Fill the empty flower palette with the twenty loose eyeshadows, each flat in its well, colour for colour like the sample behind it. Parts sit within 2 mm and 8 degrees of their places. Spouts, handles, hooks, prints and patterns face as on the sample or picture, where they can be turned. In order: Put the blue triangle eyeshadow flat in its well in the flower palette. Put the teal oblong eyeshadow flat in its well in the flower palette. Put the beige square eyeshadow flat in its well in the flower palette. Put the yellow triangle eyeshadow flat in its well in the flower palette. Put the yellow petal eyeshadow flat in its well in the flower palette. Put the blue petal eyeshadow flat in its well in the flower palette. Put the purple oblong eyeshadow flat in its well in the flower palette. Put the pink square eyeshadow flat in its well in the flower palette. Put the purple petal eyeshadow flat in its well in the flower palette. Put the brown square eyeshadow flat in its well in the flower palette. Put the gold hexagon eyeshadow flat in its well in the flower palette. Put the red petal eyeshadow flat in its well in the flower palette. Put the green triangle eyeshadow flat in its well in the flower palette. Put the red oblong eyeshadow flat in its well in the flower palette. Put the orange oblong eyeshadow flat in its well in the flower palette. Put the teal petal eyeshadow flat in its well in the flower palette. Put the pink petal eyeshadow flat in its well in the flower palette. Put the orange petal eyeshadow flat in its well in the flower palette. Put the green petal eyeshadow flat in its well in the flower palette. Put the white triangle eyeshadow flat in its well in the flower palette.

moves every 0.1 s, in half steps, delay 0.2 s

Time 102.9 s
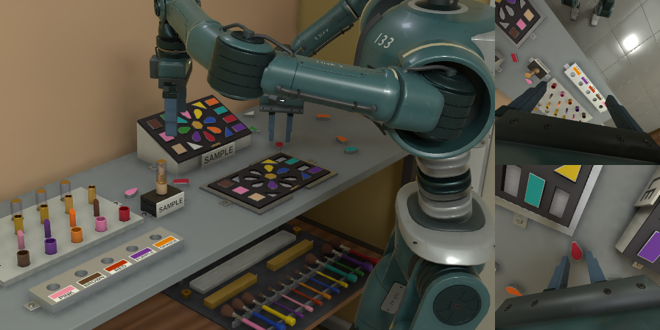C525 R531708730500600500400500506028e588604729 L475643594500600499495499400110e506591526

hold
R500500500500500500497
hold
R500500500500500500497
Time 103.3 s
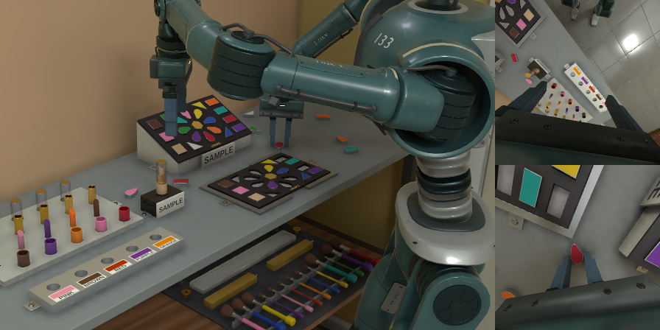C525 R532710730500600500400500506023e588605729 L475643594500600499495499400110e506591526

R500496500
R500484500
R499472498500502500500
R501470490500510500500
R503474474500520500500
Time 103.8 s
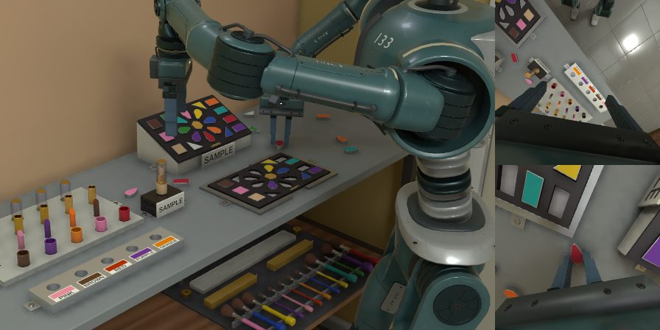C525 R531707730500600500400500506022e589603729 L475643594500600499495499400110e506591526

R504480452500530500500
R505486431500534500500
R507494417500536500500
R506498411500538500500
